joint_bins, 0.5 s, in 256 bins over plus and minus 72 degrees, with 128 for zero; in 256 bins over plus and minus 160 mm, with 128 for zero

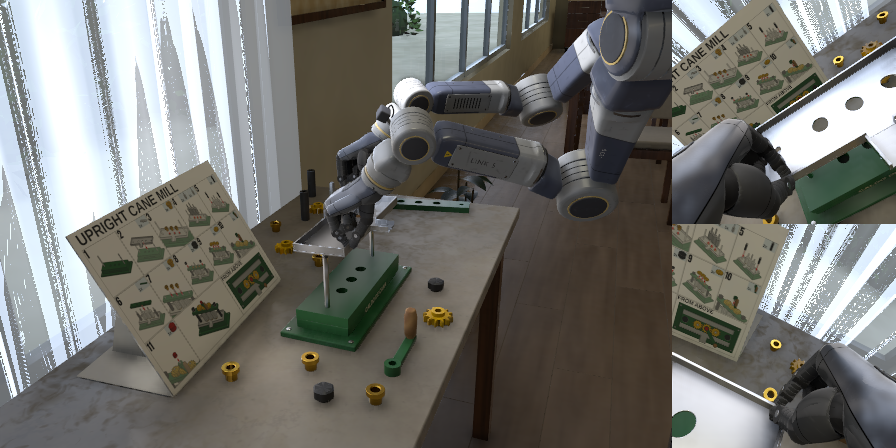R joints 32 51 -75 77 34 -57 48, 605 -79 182, 0 26 -97, 100 1 0, 0, tips 16 42 124, 17 52 125, 7 45 63, -10 43 56, -22 42 50. L joints -62 35 80 104 -16 -75 -26, 504 164 185, 0 -8 -100, -100 -1 0, 0, tips 16 -48 121, 16 -59 123, 7 -45 63, -10 -43 56, -22 -42 51. Torso joints 678. Base. Camera 125 1078 622, 38 -85 -37, -92 -40 -3

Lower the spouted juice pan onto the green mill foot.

128 126 127 126 127 130 128 0 128 128 128 128 128 128 128 128 128 128 128 128 128 128 128 126 126 130 126 130 131 129 0 128 128 128 128 128 128 128 128 128 128 128 128 128 128 128 128 128 128 128
